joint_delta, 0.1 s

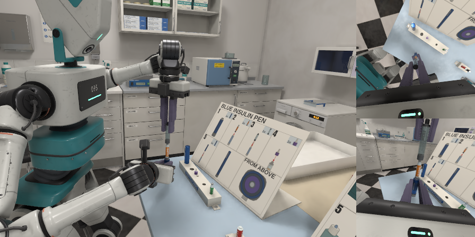R joints 17 45 -27 115 -78 53 -55, 420 -47 91, 17 93 -32, 98 -18 0, 19. L joints 107 4 -83 80 106 -101 145, 422 -39 225, -1 0 -100, 92 -40 -1, 16. Torso joints 353. Base. Camera 521 -762 489, -9 95 -30, 99 10 4

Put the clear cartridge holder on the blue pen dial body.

R500500500500500500500481 L484504491515488514506495 B500500500
